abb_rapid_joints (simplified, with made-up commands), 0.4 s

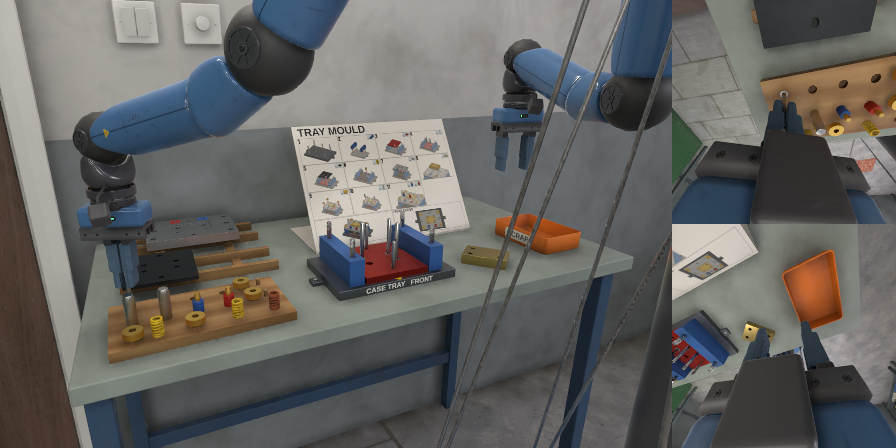R joints 28 -6 114 0 -109 0, 355 -361 186, -1 0 -100, -47 -88 0, 47. L joints 24 29 47 0 -76 -60, 543 425 75, 0 0 -100, -58 -81 0, 7. Torso joints 845. Base. Camera -195 578 384, 75 -59 -31, -62 -78 -1
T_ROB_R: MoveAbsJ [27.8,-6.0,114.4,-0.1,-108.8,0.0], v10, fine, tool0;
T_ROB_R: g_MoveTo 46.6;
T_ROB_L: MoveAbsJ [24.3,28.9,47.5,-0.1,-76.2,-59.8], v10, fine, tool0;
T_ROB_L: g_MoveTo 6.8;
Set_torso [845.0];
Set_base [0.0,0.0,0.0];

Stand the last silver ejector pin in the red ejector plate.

T_ROB_R: MoveAbsJ [27.9,-6.1,114.5,0.0,-108.8,-0.1], v10, fine, tool0;
T_ROB_L: MoveAbsJ [24.1,26.7,55.8,-0.1,-82.3,-59.7], v100, fine, tool0;
T_ROB_L: g_MoveTo 0.0;
Set_base [0.1,0.1,0.0];
